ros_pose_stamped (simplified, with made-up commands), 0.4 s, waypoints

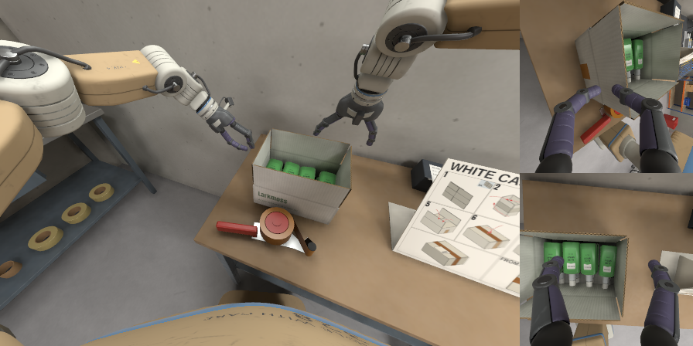R 523 -203 259, 33 -9 -94, -26 -97 0, 126, tips 0 -74 146, 0 73 146. L 535 77 199, -1 -64 -77, -33 -73 60, 16, tips 0 16 146, 0 -16 147. Base. Head 4 48. Camera 98 6 562, 66 5 -75, 7 -100 0
right_pose: {position: {x: 0.5234, y: -0.2033, z: 0.2594}, orientation: {x: 0.977, y: -0.127, z: 0.170, w: 0.024}}
right_gripper: {position: 0.1261}
right_thumb: {thumb_x: 0.0000, thumb_y: -0.0736, thumb_z: 0.1461}
right_index: {index_x: 0.0000, index_y: 0.0734, index_z: 0.1464}
left_pose: {position: {x: 0.5350, y: 0.0775, z: 0.1987}, orientation: {x: 0.928, y: -0.158, z: 0.053, w: 0.335}}
left_gripper: {position: 0.0157}
left_thumb: {thumb_x: 0.0000, thumb_y: 0.0163, thumb_z: 0.1461}
left_index: {index_x: 0.0000, index_y: -0.0160, index_z: 0.1466}
base: {forward: 0.0000, left: 0.0000, turn_left: 0.000}
head: {pan: 0.070, tilt: 0.839}

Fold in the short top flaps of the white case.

right_pose: {position: {x: 0.5232, y: -0.2027, z: 0.2592}, orientation: {x: 0.977, y: -0.127, z: 0.170, w: 0.024}}
right_index: {index_x: 0.0000, index_y: 0.0731, index_z: 0.1465}
left_pose: {position: {x: 0.5240, y: 0.0376, z: 0.1851}, orientation: {x: 0.929, y: -0.159, z: 0.055, w: 0.331}}
left_thumb: {thumb_x: 0.0000, thumb_y: 0.0161, thumb_z: 0.1465}
left_index: {index_x: 0.0000, index_y: -0.0163, index_z: 0.1467}
